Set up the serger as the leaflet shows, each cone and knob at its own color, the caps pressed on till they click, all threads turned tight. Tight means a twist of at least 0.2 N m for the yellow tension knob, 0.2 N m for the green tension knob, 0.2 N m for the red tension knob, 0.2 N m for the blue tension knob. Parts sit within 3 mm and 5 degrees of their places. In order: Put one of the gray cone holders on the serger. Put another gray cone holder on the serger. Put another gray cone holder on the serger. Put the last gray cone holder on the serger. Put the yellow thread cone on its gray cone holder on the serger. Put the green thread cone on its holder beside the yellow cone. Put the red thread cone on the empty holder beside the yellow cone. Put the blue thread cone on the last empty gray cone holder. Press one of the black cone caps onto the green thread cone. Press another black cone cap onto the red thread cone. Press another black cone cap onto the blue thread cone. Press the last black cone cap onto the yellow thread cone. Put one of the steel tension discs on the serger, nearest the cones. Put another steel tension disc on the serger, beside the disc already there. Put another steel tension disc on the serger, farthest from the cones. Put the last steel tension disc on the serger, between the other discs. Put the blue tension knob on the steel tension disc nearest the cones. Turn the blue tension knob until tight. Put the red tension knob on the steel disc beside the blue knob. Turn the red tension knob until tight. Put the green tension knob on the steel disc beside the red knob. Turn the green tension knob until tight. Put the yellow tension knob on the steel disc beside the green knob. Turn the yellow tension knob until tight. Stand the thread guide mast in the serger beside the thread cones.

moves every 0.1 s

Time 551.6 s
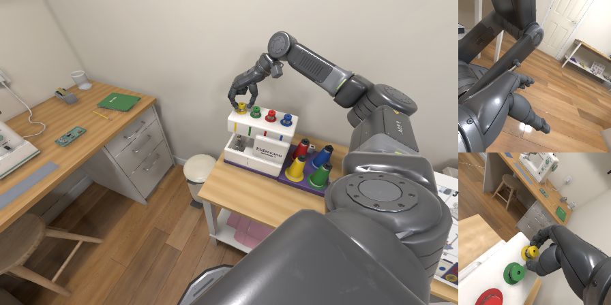C549 R512600393500600500400500502032t515524624i524570625m507570625r490540566l478540559e585564335 L443721164511547412401503489096t515512623i521394624m504394625r487393622l472396602e433632187 E463549

R498499500500447501500
R498499500500465500500l501499501
hold
hold
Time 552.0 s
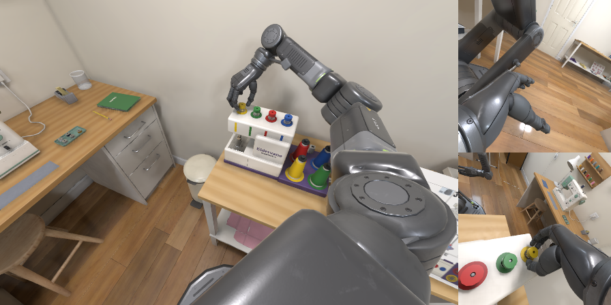C549 R512600393500600500408500462032t515524624i524570625m507570625r490540566l479539560e572566342 L444721164511547412401503489096t515512623i521394624m504394625r487393622l472396602e433632187 E463549

hold
hold
hold
R498499500500501500500t500502501i500496500m500497501
R498499500500502500500t500507501i500495500m500496501
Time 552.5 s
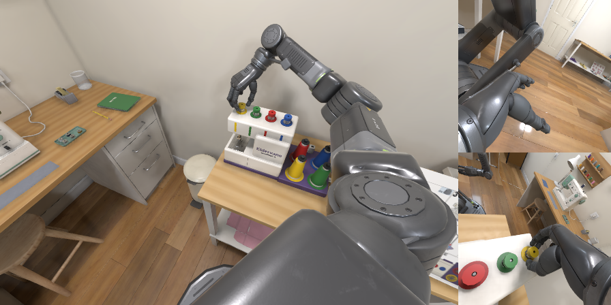C549 R512600393500600500407500462031t515524624i524569625m507570625r490540566l479539560e572566342 L444721164511547412401503489096t515512623i521394624m504394625r487393622l472396602e433632187 E463549

R499499499500503500500t500504500i500495500m500495500e504496500
R499499499500503500500t500505500i500495500m500494500
R499499499500503500500t501508498i499496499m499496498l500500499
R499500500500506500500t503524492i498488496m499488495r500500497l500500498
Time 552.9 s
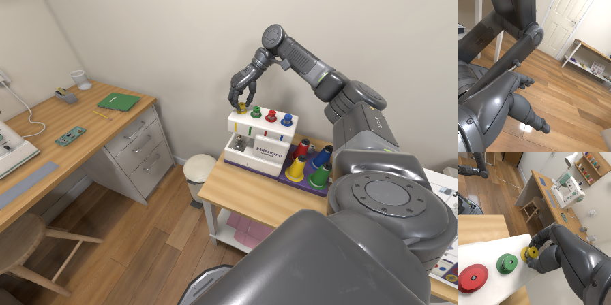C549 R512600393500600500406500466021t515529625i524565626m507565626r490540566l479539560e574565341 L444721164511547412401503489096t515512623i521394624m504394625r487393622l472396602e433632187 E463549

R499500500500522499500t505538482i497482493m499482491l501500497
R499499500500539499500t506540479i497480492m499481490r500500497
R499499499501549500500t506541479i497478491m499480490r500500497l501501497
R499499499501552501500r500500497
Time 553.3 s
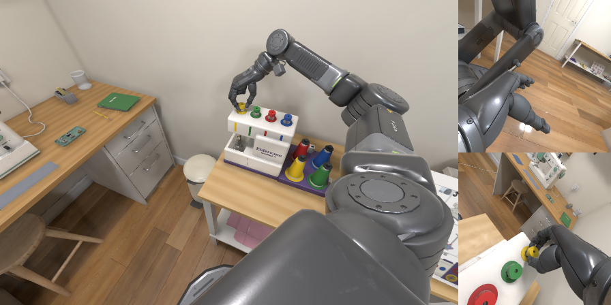C549 R512600393501600500400501509017t515532624i525564625m506564625r490540562l479539556e584564336 L444721164511547412401503489096t515512623i521394624m504394625r487393622l472396602e433632187 E463549

R499499499500551501500t505538481i496479492m500481491r500500497l500500498
R498499499500549500500t505533485i495482494m500483493r500500497l500500498
R498499499500549500500t505528488i496485495m499486494l500500498
R498499499500549500500t505525490i497487495m499487495r500501497l500501498
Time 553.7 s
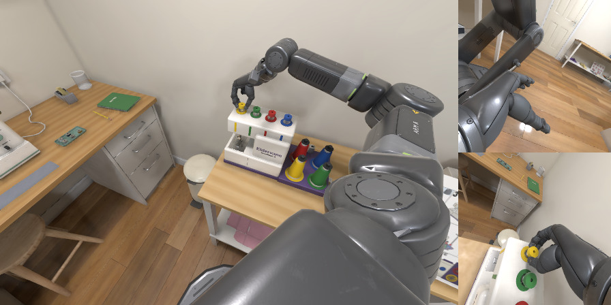C549 R512600392501600500427500569018t514532624i525564625m507564625r491540559l479540553e592561331 L444721164511547412401503489096t515512623i521394624m504394625r487393622l472396602e433632187 E463549

R498499500500551500500t504521492i497488496m499489496l500501498
R498499500500552500500t504519493i497488496e480507514
R498499500500553500500t504521493r499501499l500501499
R498499500500553500500t504525491i497486496m500487495
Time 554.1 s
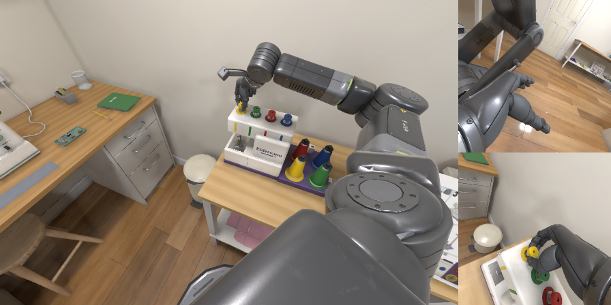C549 R512600392500600500487500599018t515531624i524565625m506564625r490541557l479541551e586563335 L444721164511547412401503489096t515512623i521394624m504394625r487393622l472396602e433632187 E463549

R498499500500540499500t504529488i497483494m500486494r499501499
R498499500500521499500r500502499
R499499500i498484494
hold
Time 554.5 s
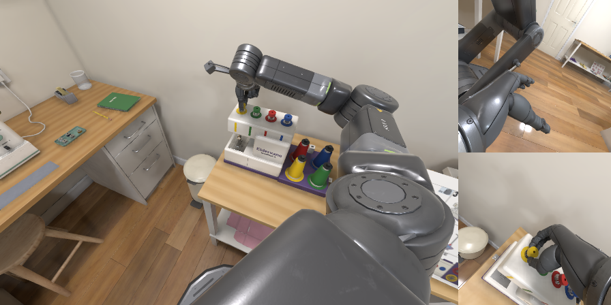C549 R512600392500600501523499597018t514531624i524564625m506564625r490543556l478541551e579566339 L444721164511547412401503489096t515512623i521394624m504394625r487393622l472396602e433632187 E463549

hold
R499499500499499500500t503519494i497490497m499491497
R499499500499498500500t501505499i499498499m500498499
R499499500500497500500t500499500i500501500m500501500
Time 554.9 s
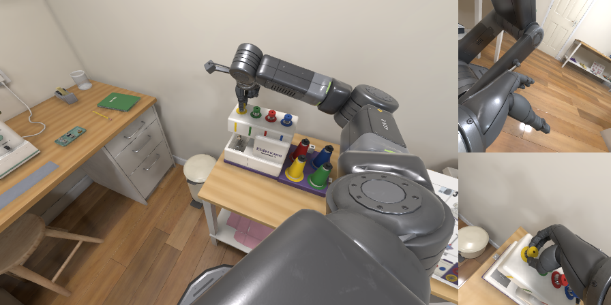C549 R512600392500600500522500598019t514530624i525564625m506564625r490543556l478541551e579566339 L444721164511547412401503489096t515512623i521394624m504394625r487393622l472396602e433632187 E463549

R499499499500493499500t500499500i500501500m501501500
R499499499500475499500t500499500i500502500m500502500
R499500500500455500500t500498500i500502500m500502500
R500499500500445500500t500494500i500505500m500505500r500499502l500499501
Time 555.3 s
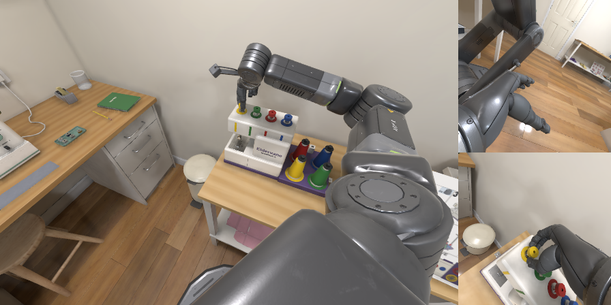C549 R512600392501600500491500600024t514528624i525567625m506567625r490543556l478541551e585564335 L444721164511547412401503489096t515512623i521394624m504394625r487393622l472396602e433632187 E463549

R501499500500445501500i499504500m500505500r500496504l501497503
R500498500500448501500i499502500m500503500r500499505l500498505
R499499501500450501500t501499500m500500499r500499503l500499503
R498499502500450500500m500499500r500501504l500500502
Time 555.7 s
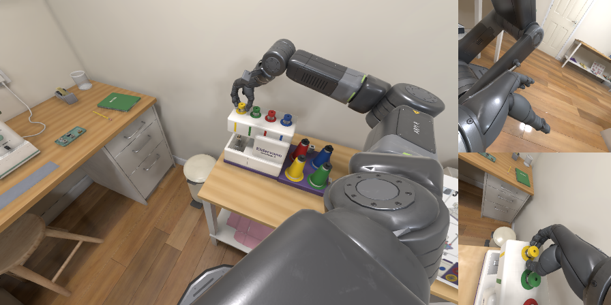C549 R512600392500600500428500569033t514523624i524570625m506571625r490541561l478539555e592561331 L443721164511547412401502489096t515512623i521394624m504394625r487393622l472396602e433632187 E463549

R499500502500450500500l501500502e487503510
R499499501500449500500r500501503
R498498501500446501500r500500502l501500502
R497500500500443500500l500500502
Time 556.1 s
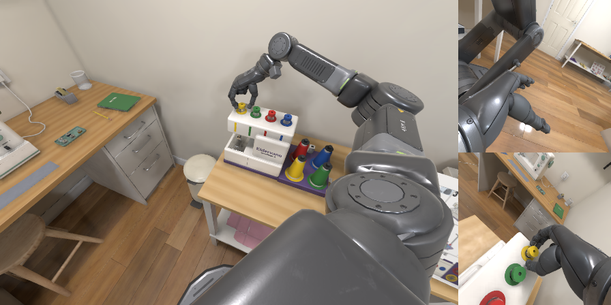C549 R513600393500600500400501508033t515523624i524570625m506571625r490541564l479539558e584563336 L443721164511547412401503489096t515512623i521394624m504394625r487393622l472396602e433632187 E463549

R497499500500457501500r500499501
R498499500500479500500r500499501l500500501
R500499500r500499501
hold
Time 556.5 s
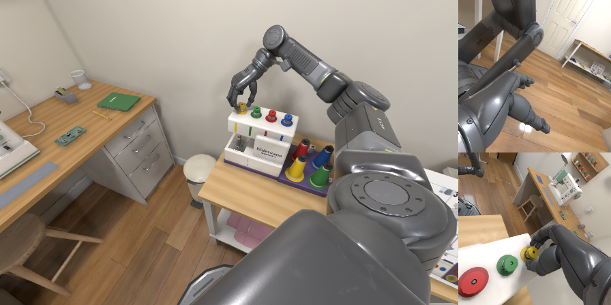C549 R512600393499600500405499470033t515523624i524570625m506571625r490540566l479539559e575565341 L444721164511547412401503489096t515512623i521394624m504394625r487393622l472396602e433632187 E463549

hold
hold
Rt500502500i500498500m500498500
R498500500500502500500t500505500i500495500m500495500
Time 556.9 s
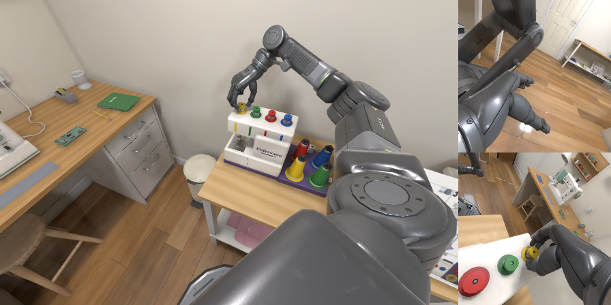C549 R512600393500600500405500470030t515524624i524569625m506569625r490540566l479539559e575565341 L444721164511547412401503489096t515512623i521394624m504394625r487393622l472396602e433632187 E463549

R498500500500503500500i500495500m500495500
R499499500500503500500t500504500i500495500m500495500
R499499500500503499500t500504500i500495500m500495500
R499499500500506499500t500504500i500499500m500499500
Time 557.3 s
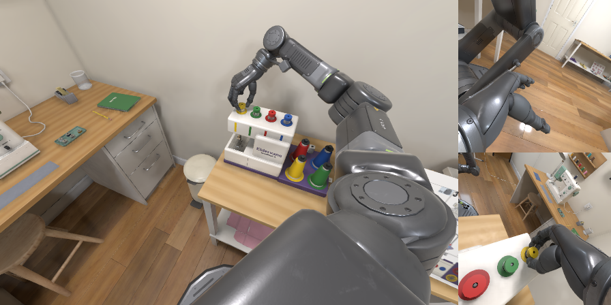C549 R512600393500600500403500475022t515528625i524565626m506565626r490540566l479539559e576565340 L444721164511547412401503489096t515512623i521394624m504394625r487393622l472396602e433632187 E463549

R499499500500525499500t500507498i499495499m500495498
R500500499501545500500t502523492i498488496m499488495r500500498l500501498
R500499498501553501500t505536483i497481492m499482491r500500497l501500497
R500499498501552501500t505536483i496480492m499482491l501501497
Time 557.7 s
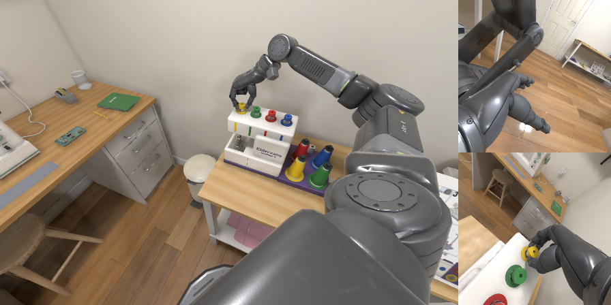C549 R512600393501600500405500530017t514531623i525564625m506564625r490540563l479539557e587563334 L444721164511547412401503489096t515512623i521394624m504394625r487393622l472396602e433632187 E463549

R499499499500549501500t506535484i496479492m499481491r500500497l501501498
R498499499500549500500t506534484r500500497l500500498
R498499499500549500500t506532486i497480493m500482492l500500498
R498499500500553500500t506529487i496482493m501485493r500500497l500500498
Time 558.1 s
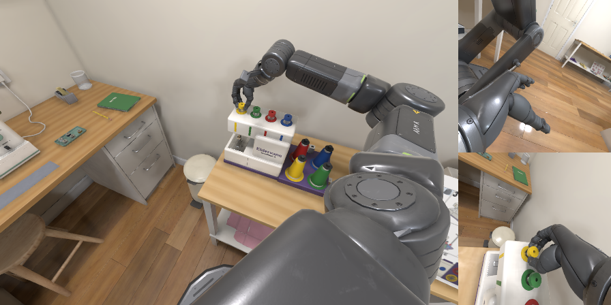C549 R512600392500600500443500582017t514532624i525564625m504563625r490540560l479540554e592561331 L444721164511547412401503489096t515512623i521394624m504394625r487393622l472396602e433632187 E463549

R498499500500555500500t505525490i496484494m502487494l500501498e482505513
R498499500500558500500t504523492i496485495m501488495r500501497l500501498
R498499500500559500500t504522492m501489495l500501498
R497498500500543500500t503521493i498485496m500490496
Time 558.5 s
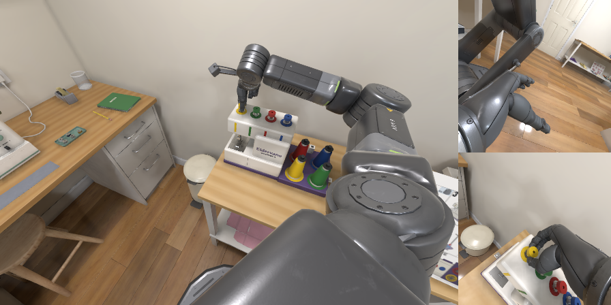C549 R512601392499600500515500599018t515530624i524564626m506563625r491541557l478541552e583564337 L444721164511547412401503489096t515512623i521394624m504394625r487393622l472396602e433632188 E463549

R498498500500521499500i498486496r499501499l500501499
hold
Rt504520494i497488496m500491497r499501499
Rt504519494r500502499
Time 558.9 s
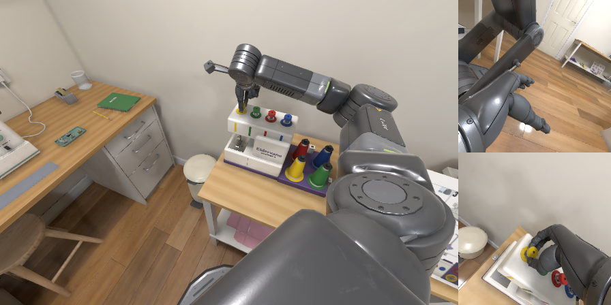C549 R512600392500600500525500597018t514530624i524564626m506563626r490542556l478542551e578566339 L444721164511547412401503489096t515512623i521394624m504394625r487393622l472396602e433632187 E463549

Ri498489496m500492497
Rt503518494
hold
Rt503520493i497488496m500491496
Rt503522492i497487495m500490495
R498498499t504524491i497486495
Rt504525491i498485495m500489495
Rt504528489i497483494m500487494
Rt502517495i498490497m500492497
R498498499500499500500t500503500i499498500m500499500
R498498499500498500500t500499500i500501500m500501500
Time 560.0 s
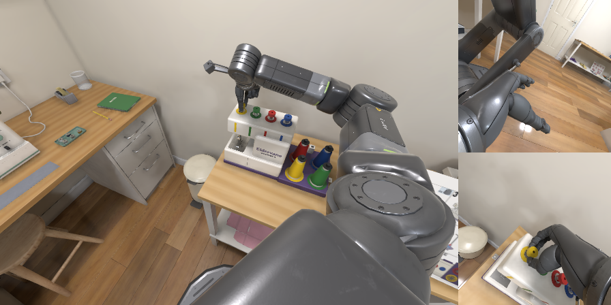C549 R512600392500600500524500597019t515530624i524565626m506563626r490543556l478542551e578566339 L444721164511547412401503489096t515512623i521394624m504394625r487393622l472396602e433632187 E463549

R498498499500497500500t500499500i500501500m500501500
R499499499500490500500t500498499i500502499m500501499
R499499500500472500500t500497499i499502499m500502499
R499499500500455500500t500495500i499505499m500505499r500498502l500499502
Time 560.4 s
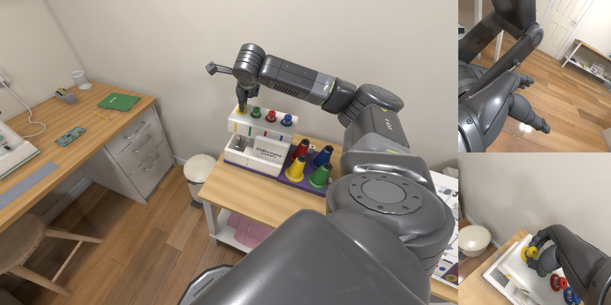C549 R512600392500600500508500600025t514527624i524567625m506566626r490543556l478542551e582565337 L444721164511547412401503489096t515512623i521394624m504394625r487393622l472396602e433632187 E463549

R500499499500446500500i500503500m500505499r500497504l501498503
R501499500500446500500m500503500r500498507l501498506
R501500501500448500500l500500504
R500499502500451500500r500500503l500500503
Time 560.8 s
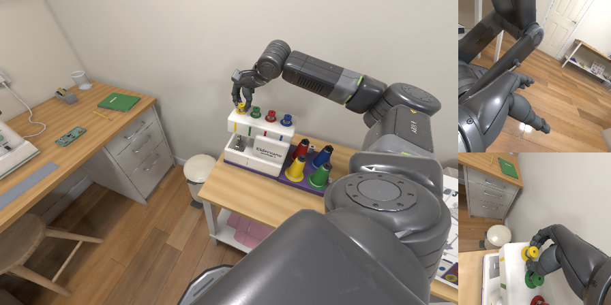C549 R512600392501600500441501581032t514523624i524570625m506571625r490540562l479540556e591561331 L443721165511547412401502489096t515512623i521394624m504394625r487393622l472396602e433632188 E463549

R499500501500452501500t501500500r500500502l500500502
R499499501500453501500r500500502
R499499501500450500500r500500502e481508513
R499499501500448500500r500500502l500500501
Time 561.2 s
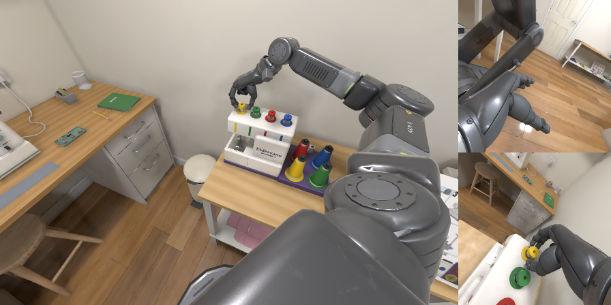C549 R512600392500600500404500529032t515523624i524570625m506571625r490540565l478540558e588562333 L444721164511547412401503489096t515512623i521394624m504394625r487393622l472396602e433632188 E463549

R498499501500445500500
R498500501500445500500
R497499500500459500500l501499501
R498499500500479500500
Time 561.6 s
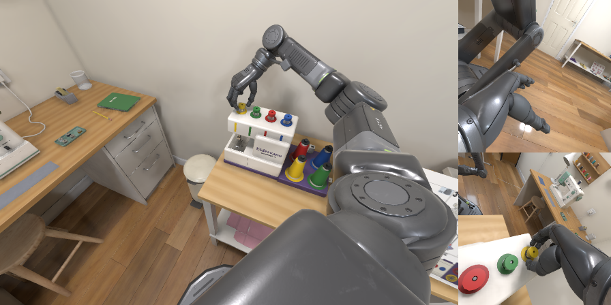C549 R512600393499600500407499462032t515523624i524570625m506571625r490540566l478540559e572566342 L444721164511547412401503489096t515512623i521394624m504394625r487393622l472396602e433632187 E463549

hold
hold
hold
hold
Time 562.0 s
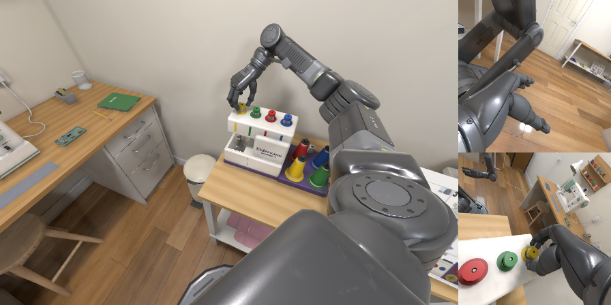C549 R512600393500600500409500458032t515523624i524570625m506571625r490540566l479539560e571566343 L444721164511547412401503489096t515512623i521394624m504394625r487393622l472396602e433632187 E463549

hold
R499500500
R499500500
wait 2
R498499499500501500500i500499500m500499500
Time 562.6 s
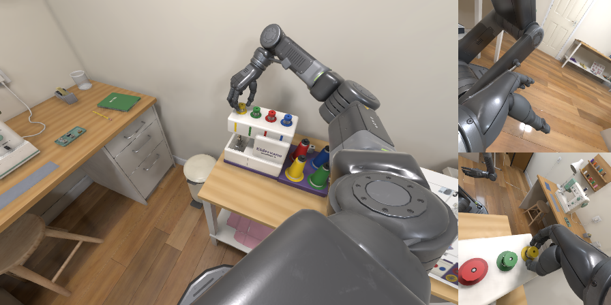C549 R512600393500600500409500458032t515523624i524570625m506571625r490540566l479539560e571566343 L444721164511547412401503489096t515512623i521394624m504394625r487393622l472396602e433632187 E463549

R498499499500502500500t500504500i500495500m500495500
R499499499500503500500
R499499499500503500500t500504500i500495500m501495500
R499499500500503500500t500504500i500495500m501495500
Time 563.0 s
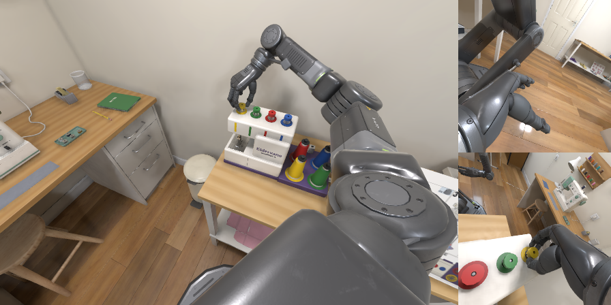C549 R512600393500600500408499461023t515527624i524565625m506566625r490540566l479539560e572566342 L444721164511547412401503489096t515512623i521394624m504394625r487393622l472396602e433632187 E463549

R499499500500506499500m500498500
R500500500500521499500t500506499i499497499m500497499e523494490
R500500500501539499500t502523492i498489496m499489495r500500497l500500498
R500500499501549500500t505537483i497482493m499482491
